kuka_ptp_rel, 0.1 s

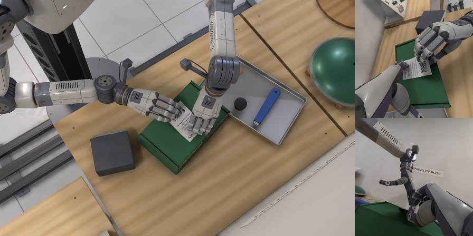R joints -10 17 -39 108 78 30 -60, 481 -34 122, 83 32 -45, 49 -7 87, 25, tips 15 25 124, 21 65 126, 4 65 125, -12 66 121, -28 68 109. L joints 64 18 -73 77 74 -80 -19, 540 30 114, -18 34 -92, -22 90 38, 96, tips 15 37 106, 21 -130 107, 3 -133 107, -13 -131 105, -31 -125 83. Torso joints 742. Base. Camera 701 -423 1238, -16 31 -94, 82 57 5

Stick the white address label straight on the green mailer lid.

R: PTP_REL {A1 -0.38, A2 0.06, A3 -0.19, A4 0.28, A5 -0.28, A6 0.23, A7 0.00}
R: GRIP(22.9)
L: PTP_REL {A1 0.00, A2 0.03, A3 0.00, A4 0.06, A5 -0.01, A6 0.00, A7 0.03}
